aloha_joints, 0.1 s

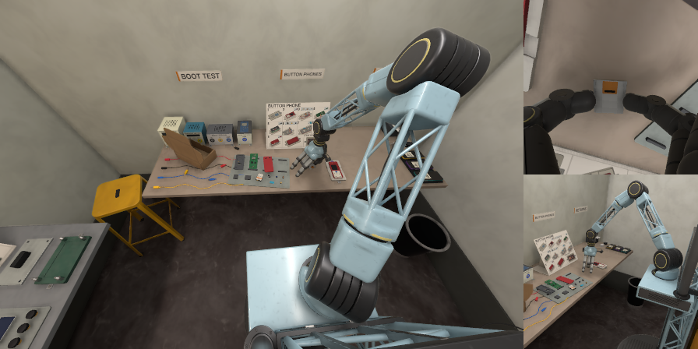R joints 34 41 25 110 -28 35 -101, 662 -159 857, 1 0 -100, -33 94 0, 31, tips 0 -30 158, 30 111 167, 0 25 160, -30 111 167. Torso joints 495. Camera 14 196 1639, 61 -6 -79, -9 -100 0
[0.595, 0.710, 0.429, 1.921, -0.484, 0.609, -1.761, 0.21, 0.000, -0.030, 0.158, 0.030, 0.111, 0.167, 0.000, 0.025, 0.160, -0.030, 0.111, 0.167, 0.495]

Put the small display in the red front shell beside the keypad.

[0.651, 0.737, 0.400, 1.866, -0.454, 0.625, -1.746, 0.11, 0.000, -0.028, 0.157, 0.030, 0.111, 0.167, 0.000, 0.021, 0.159, -0.030, 0.111, 0.167, 0.495]
